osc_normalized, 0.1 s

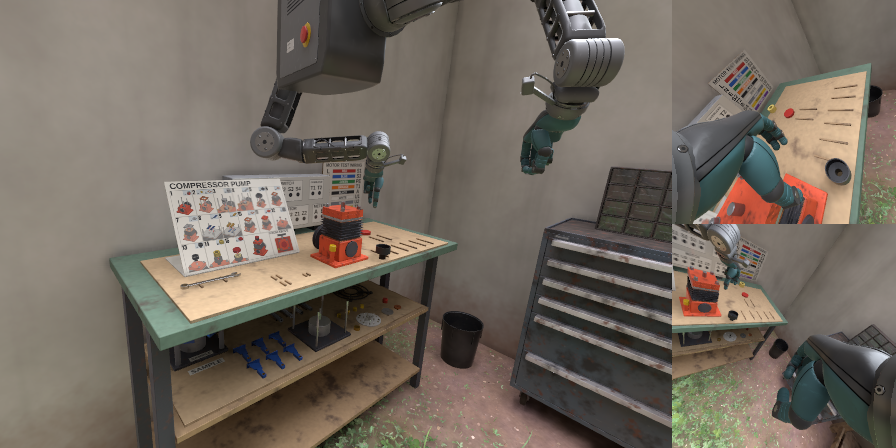R 295 -379 382, 0 1 -100, 65 76 0, 7, tips 17 31 106, 18 62 107, 7 44 74, -10 40 66. L 284 165 227, 0 0 -100, -46 -89 0, 68, tips 15 -5 124, 24 -89 125, 6 -88 125, -10 -40 66. Base. Camera -383 -803 425, 46 86 -24, 89 -46 6

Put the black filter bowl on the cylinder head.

[0.000, 0.000, 0.000, 0.000, 0.000, 0.000, 0.87, 0.000, 0.000, 0.000, 0.000, 0.000, 0.000, 0.000, 0.000, 0.000, 0.000, 0.000, 0.000, 0.036, -0.007, -0.104, 0.004, 0.003, -0.008, -0.43, 0.000, 0.000, 0.000, 0.000, 0.000, 0.000, 0.000, 0.000, 0.000, 0.000, 0.000, 0.000, 0.000, 0.000, 0.000]
